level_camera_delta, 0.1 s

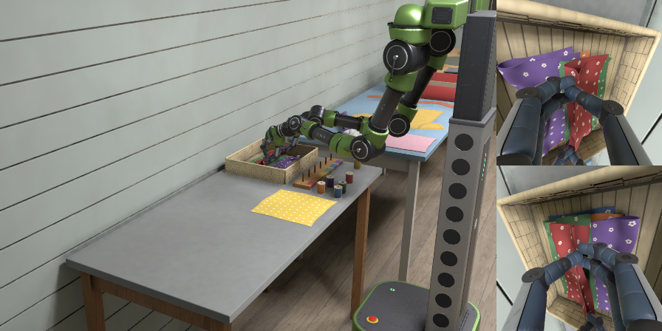R 159 823 2473, -37 90 23, 77 44 -47, 0, tips 0 -4 140, 12 7 143, -12 4 146. L 70 822 2330, -37 90 23, -77 -44 47, 0, tips 0 -10 138, 12 -14 145, -12 -10 144. Base. Camera 897, 0 35 94, 100 1 0

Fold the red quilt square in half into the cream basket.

R521517488502500504500t500521486i500485493m500475486 L521518487502500504500t500482486i500522490m500518492
